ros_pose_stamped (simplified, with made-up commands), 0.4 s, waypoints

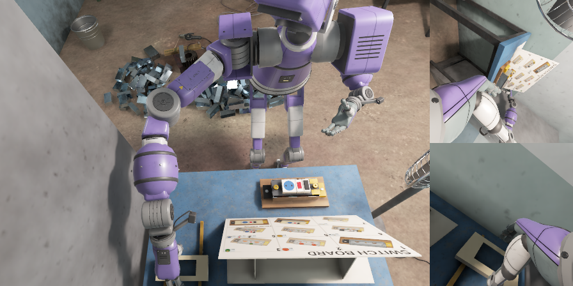R 693 -385 921, 0 0 -100, 100 1 0, 82, tips 14 -2 124, 24 95 125, 6 95 125, -10 40 66. L 214 158 952, 34 -63 70, -69 34 64, 96, tips 15 12 123, 21 -106 124, 4 -106 125, -13 -107 122. Base. Camera 758 -184 1732, -51 -10 -86, -1 99 -12
right_pose: {position: {x: 0.6932, y: -0.3846, z: 0.9206}, orientation: {x: 0.704, y: 0.710, z: 0.002, w: 0.000}}
right_gripper: {position: 0.0820}
right_thumb: {thumb_x: 0.0145, thumb_y: -0.0020, thumb_z: 0.1243}
right_index: {index_x: 0.0241, index_y: 0.0950, index_z: 0.1253}
right_middle: {middle_x: 0.0060, middle_y: 0.0950, middle_z: 0.1251}
right_ring: {ring_x: -0.0102, ring_y: 0.0403, ring_z: 0.0659}
left_pose: {position: {x: 0.2144, y: 0.1579, z: 0.9518}, orientation: {x: 0.387, y: 0.009, z: 0.426, w: 0.817}}
left_gripper: {position: 0.0960}
left_thumb: {thumb_x: 0.0150, thumb_y: 0.0120, thumb_z: 0.1231}
left_index: {index_x: 0.0211, index_y: -0.1057, index_z: 0.1242}
left_middle: {middle_x: 0.0040, middle_y: -0.1062, middle_z: 0.1253}
left_ring: {ring_x: -0.0125, ring_y: -0.1069, ring_z: 0.1216}
base: {forward: 0.0000, left: 0.0000, turn_left: 0.000}

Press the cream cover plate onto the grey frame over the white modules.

right_pose: {position: {x: 0.6921, y: -0.3851, z: 0.9118}, orientation: {x: 0.704, y: 0.710, z: -0.002, w: -0.002}}
right_gripper: {position: 0.0822}
right_thumb: {thumb_x: 0.0145, thumb_y: -0.0019, thumb_z: 0.1243}
right_index: {index_x: 0.0241, index_y: 0.0952, index_z: 0.1253}
right_ring: {ring_x: -0.0102, ring_y: 0.0402, ring_z: 0.0660}
left_pose: {position: {x: 0.2145, y: 0.1577, z: 0.9516}, orientation: {x: 0.387, y: 0.009, z: 0.426, w: 0.818}}
left_index: {index_x: 0.0211, index_y: -0.1056, index_z: 0.1242}
left_middle: {middle_x: 0.0039, middle_y: -0.1062, middle_z: 0.1253}
base: {forward: -0.0001, left: 0.0000, turn_left: 0.000}
